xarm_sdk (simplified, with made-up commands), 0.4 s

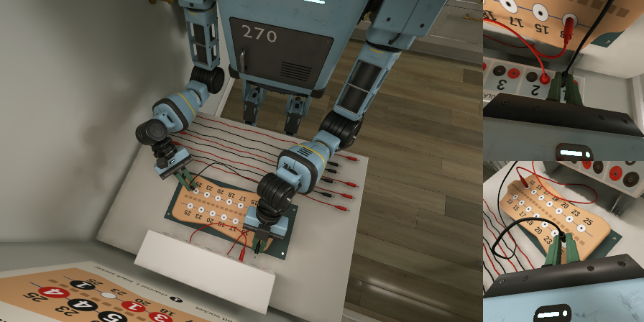R 476 -163 92, 45 62 -64, 81 -59 0, 10. L 587 103 114, 66 1 -75, 0 100 1, 10. Base. Camera 580 85 836, -30 -14 -94, -31 95 -5
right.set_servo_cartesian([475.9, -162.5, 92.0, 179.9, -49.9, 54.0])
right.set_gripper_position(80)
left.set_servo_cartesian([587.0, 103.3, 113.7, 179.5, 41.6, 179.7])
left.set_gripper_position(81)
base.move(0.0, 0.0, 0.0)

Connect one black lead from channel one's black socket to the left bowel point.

right.set_servo_cartesian([475.3, -162.4, 73.7, 180.5, -51.8, 53.5])
right.set_gripper_position(0)
left.set_servo_cartesian([602.5, 105.0, 113.9, 179.5, 41.6, 179.7])
left.set_gripper_position(0)
